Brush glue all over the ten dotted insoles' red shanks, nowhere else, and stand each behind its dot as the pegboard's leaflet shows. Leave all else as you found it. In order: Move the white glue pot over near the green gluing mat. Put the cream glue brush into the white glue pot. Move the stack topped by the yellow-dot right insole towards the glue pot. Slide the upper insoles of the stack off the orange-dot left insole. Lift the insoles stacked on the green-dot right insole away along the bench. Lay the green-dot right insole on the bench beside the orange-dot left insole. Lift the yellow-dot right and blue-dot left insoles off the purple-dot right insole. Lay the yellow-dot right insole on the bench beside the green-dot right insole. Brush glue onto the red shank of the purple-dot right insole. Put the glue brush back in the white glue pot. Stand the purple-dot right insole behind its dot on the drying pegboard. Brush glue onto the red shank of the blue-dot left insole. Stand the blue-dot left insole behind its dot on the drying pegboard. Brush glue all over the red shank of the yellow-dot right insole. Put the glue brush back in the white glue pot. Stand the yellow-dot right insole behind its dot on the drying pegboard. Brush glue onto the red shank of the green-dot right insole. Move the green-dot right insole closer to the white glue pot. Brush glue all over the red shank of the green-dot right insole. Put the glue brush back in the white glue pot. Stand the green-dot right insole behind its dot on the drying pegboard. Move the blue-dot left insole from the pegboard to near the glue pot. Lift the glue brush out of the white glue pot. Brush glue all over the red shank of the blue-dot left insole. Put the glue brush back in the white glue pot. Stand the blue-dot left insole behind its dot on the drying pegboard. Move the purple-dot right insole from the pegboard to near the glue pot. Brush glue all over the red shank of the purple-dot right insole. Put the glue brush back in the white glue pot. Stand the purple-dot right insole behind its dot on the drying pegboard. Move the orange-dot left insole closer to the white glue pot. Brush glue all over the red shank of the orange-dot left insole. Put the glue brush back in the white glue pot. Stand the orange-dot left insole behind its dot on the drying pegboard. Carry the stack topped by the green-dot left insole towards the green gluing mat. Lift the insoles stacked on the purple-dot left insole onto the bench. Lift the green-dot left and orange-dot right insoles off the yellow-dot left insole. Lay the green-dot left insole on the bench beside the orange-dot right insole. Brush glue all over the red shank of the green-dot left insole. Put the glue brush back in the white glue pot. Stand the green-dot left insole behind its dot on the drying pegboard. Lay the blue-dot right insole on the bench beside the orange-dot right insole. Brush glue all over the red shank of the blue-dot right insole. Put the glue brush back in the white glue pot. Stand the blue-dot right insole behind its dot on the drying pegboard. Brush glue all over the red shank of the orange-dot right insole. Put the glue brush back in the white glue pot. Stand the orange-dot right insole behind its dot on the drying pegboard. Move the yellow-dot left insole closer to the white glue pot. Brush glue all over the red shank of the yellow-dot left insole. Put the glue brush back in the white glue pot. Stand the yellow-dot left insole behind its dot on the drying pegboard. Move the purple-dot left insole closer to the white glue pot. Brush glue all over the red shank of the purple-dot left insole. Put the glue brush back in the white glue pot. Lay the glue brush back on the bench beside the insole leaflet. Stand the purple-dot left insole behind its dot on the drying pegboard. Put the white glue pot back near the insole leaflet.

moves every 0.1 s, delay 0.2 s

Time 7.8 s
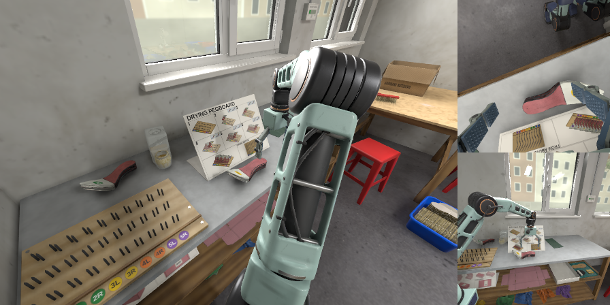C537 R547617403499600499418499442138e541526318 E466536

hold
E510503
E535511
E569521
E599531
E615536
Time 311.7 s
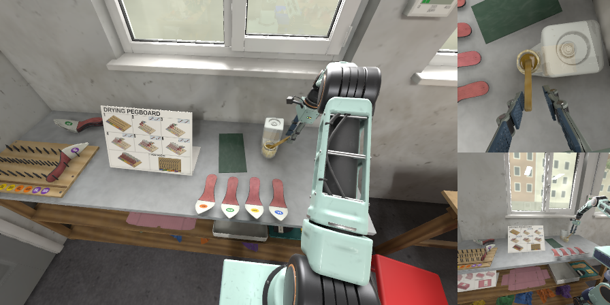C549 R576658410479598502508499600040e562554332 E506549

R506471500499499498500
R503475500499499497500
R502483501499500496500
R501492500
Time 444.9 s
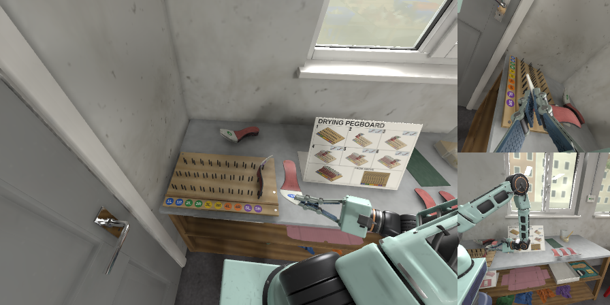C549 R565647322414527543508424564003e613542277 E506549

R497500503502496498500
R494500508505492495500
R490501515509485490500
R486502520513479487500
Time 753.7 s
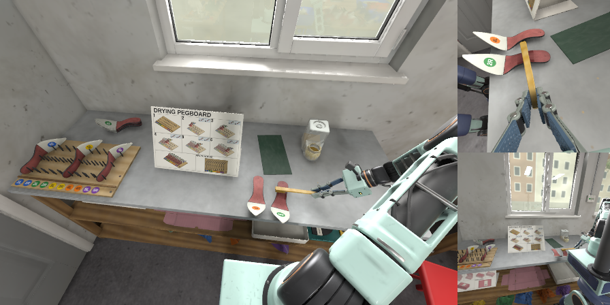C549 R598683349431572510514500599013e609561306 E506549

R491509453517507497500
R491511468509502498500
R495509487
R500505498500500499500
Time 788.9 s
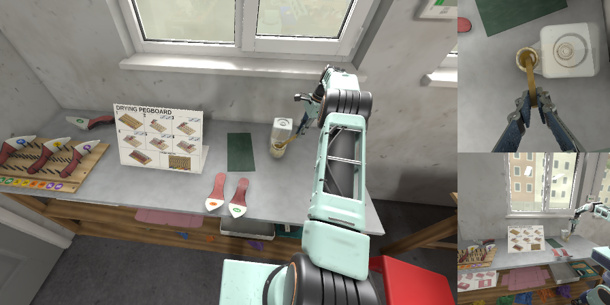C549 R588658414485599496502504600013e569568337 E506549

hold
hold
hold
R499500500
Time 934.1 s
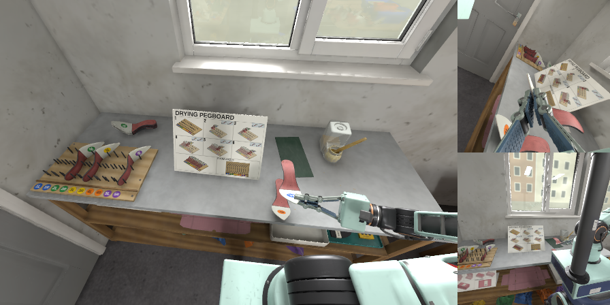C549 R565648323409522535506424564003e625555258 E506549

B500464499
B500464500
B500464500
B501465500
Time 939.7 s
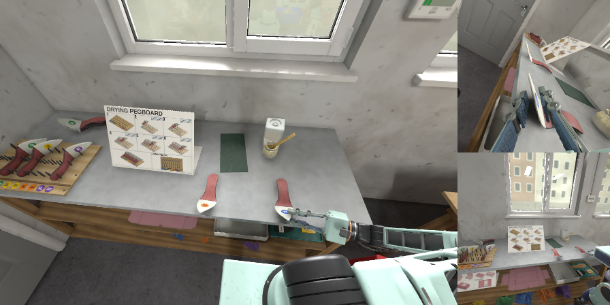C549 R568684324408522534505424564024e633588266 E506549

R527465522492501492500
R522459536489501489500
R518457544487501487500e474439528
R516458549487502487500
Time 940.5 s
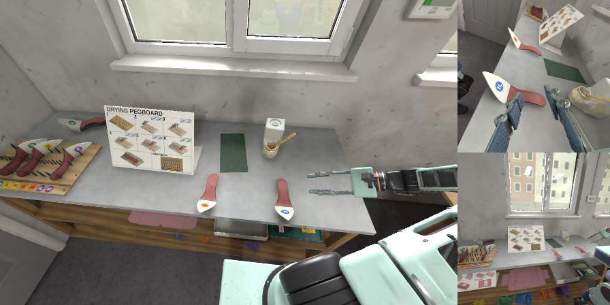C549 R587657348421555526489445583046e616549282 E506549

R505478560486506482500
R503482563486508480500
R499490564487509480500
R496496565488509479500
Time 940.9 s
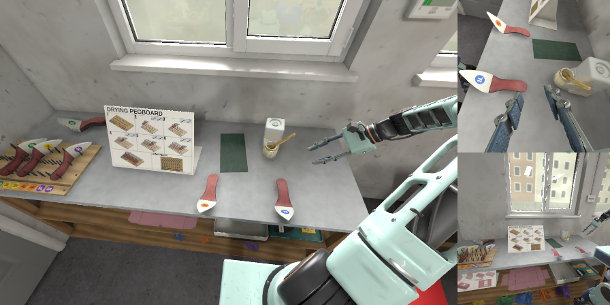C549 R590645370437575518484465592046e598538299 E506549

R493504561489508480500
R491510556490508481500
R491513543493507485500
R492513528496504490500
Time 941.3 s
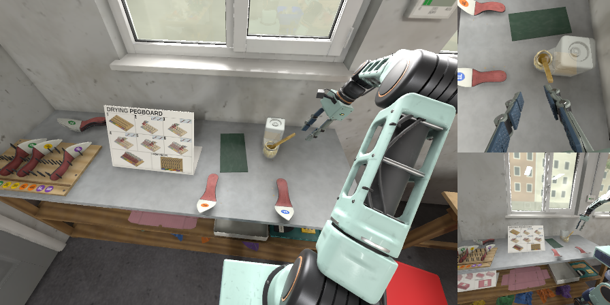C549 R588642401468595505489491599046e580545321 E506549

R497510513498502494500
R500506505
hold
hold
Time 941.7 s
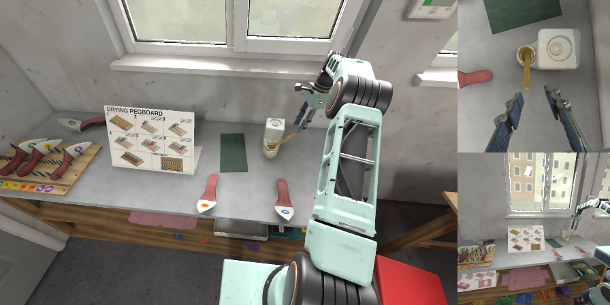C549 R584646415484599499495500600046e570560333 E506549

hold
hold
hold
R501501500
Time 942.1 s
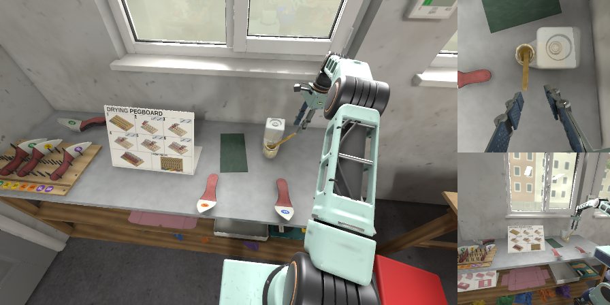C549 R584646415485599499496500600046e570560333 E506549

hold
hold
hold
R496501495500505500490
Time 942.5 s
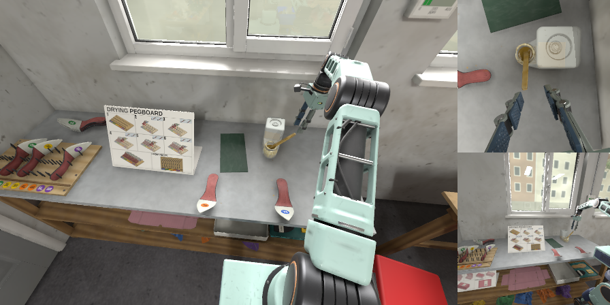C549 R585647415485599499496500600046e570560333 E506549

R491502491500510500500
R488505490500512500500
R488510491499512500500
R492516494499507500500
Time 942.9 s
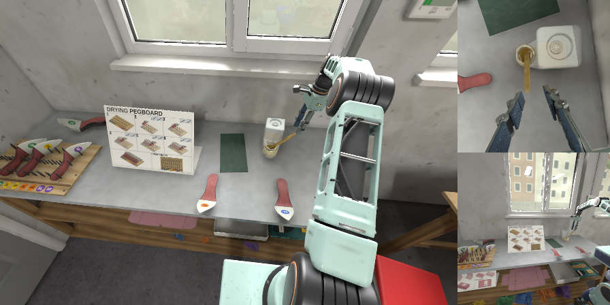C549 R583647414485599500501500600042e568555331 E506549

R495519498500502500500
R497520500
R497517501
R498509501
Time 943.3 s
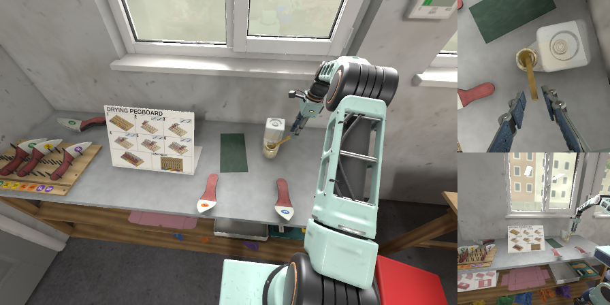C549 R579653410485599501514501599036e567552331 E506549

hold
hold
R500500500500500500474
hold
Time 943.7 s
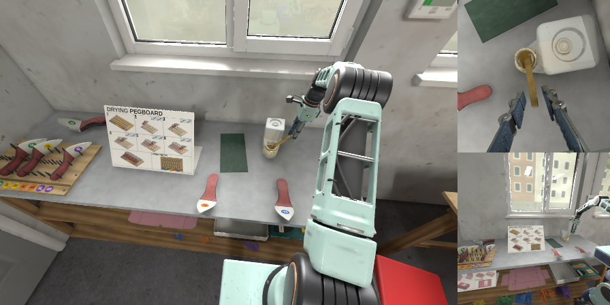C549 R578658411485599501514501599036e566555332 E506549

hold
hold
hold
hold
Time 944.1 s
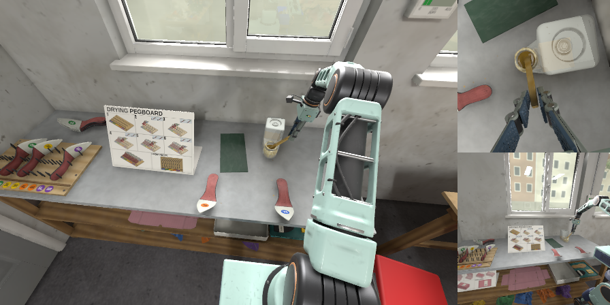C549 R578658411485599501514501599014e566555332 E506549

R501499500500500500496
hold
R500500500
hold
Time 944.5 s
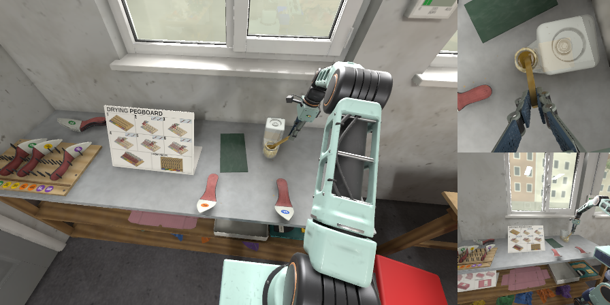C549 R578658411485599501514501599013e566555332 E506549

hold
hold
hold
hold
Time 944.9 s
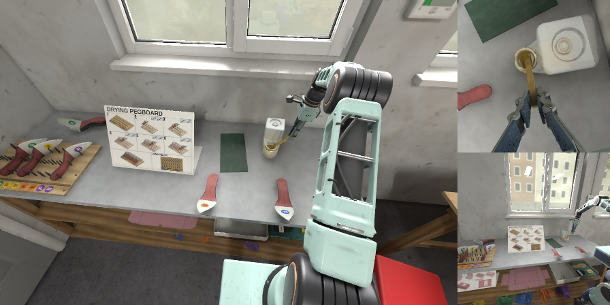C549 R578658411485599501514501599013e566555332 E506549

hold
R500499500
hold
hold
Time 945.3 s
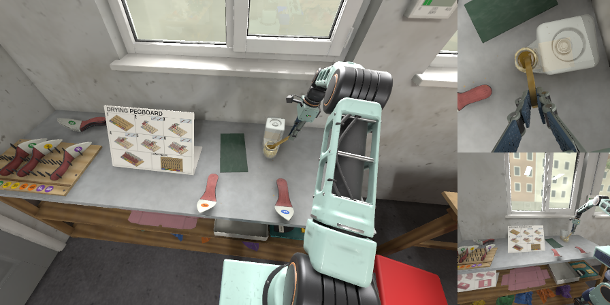C549 R578658411485599501514501599013e566555332 E506549

hold
R496496500500500497500
R492491500499500493500
R489487500499500490500
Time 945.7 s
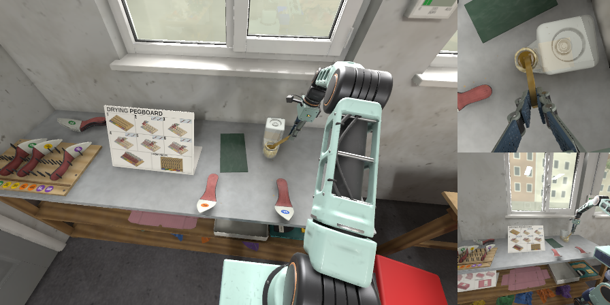C549 R578658411485599501514501599013e566554332 E506549

R489486500498500489500
R489486500498500489500
R489485501498499489500
R490483500498499489500
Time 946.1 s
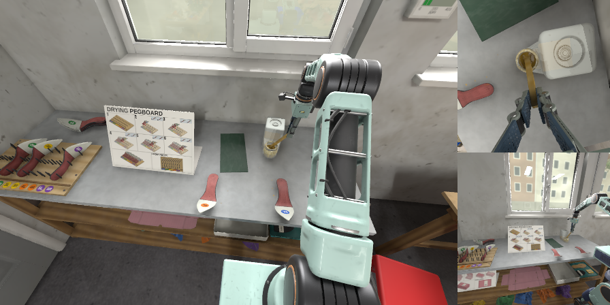C549 R575654411496600501514500599013e557549331 E506549

R492480500499500490500
R494477500499500491500
R496476500498500492500e488495497
R497481501499500494500
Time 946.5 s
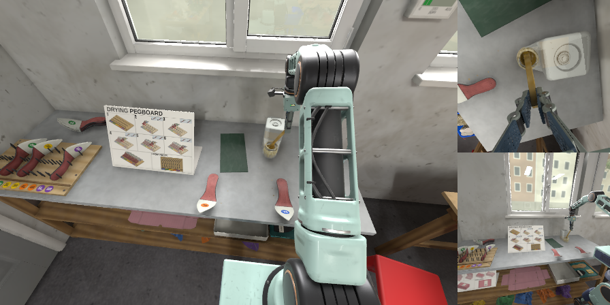C549 R570646411514599498513500599013e547546330 E506549

R498489501499500496500
R499494500
R499497500500500499500
R499498500
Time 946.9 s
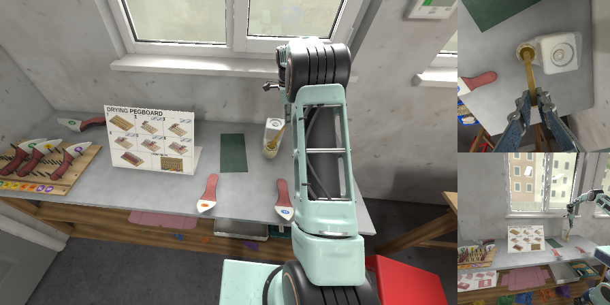C549 R569637411524597497513500599013e542544329 E506549

R498498500
R498498501500500499500
R499498501
R499498500
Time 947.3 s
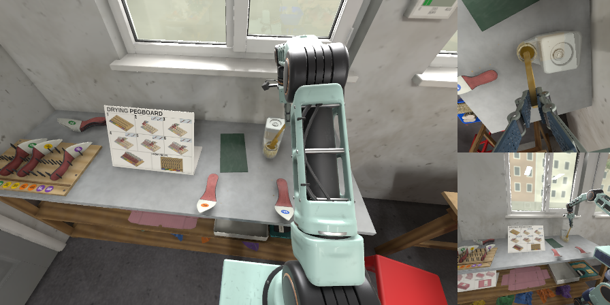C549 R568636411525597497513500599013e542544329 E506549

R500498500
R499498500
R499498500499500499500
R499497500
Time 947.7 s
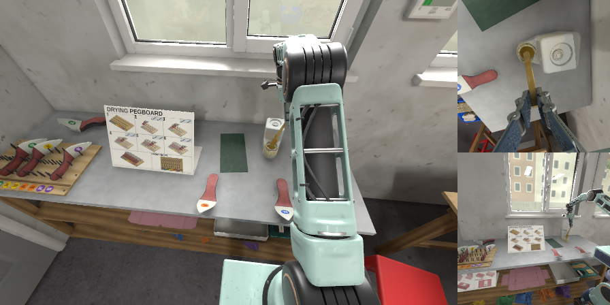C549 R568635411525597497513500599013e541544329 E506549

R499498500500500499500
R499498500
R499498500
R499497500500500499500
